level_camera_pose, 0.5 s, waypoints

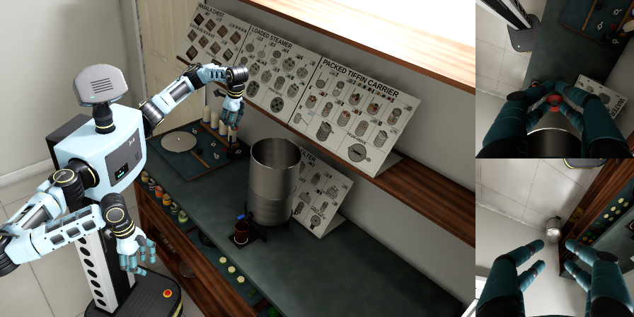R -241 960 686, 27 96 -11, 38 0 92, 30, tips 18 -23 131, 19 23 131, -19 23 131, -19 -24 131. L 10 842 1292, -7 100 4, 50 0 87, 0, tips 18 6 130, 19 -7 131, -19 -14 131, -19 14 131. Base. Camera 1317, 3 62 78, 100 -5 0
R440740421527596489538500592030t500500500i500500500m500500500r500500500 L502711573493600504550500587000t500500500i500500500m500500500r500500500 B500500500

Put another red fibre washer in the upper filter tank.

R439740421527596489538500592030t500499500m500501500 L502710573t500499499i500504499m500505498r500495498 B555481481
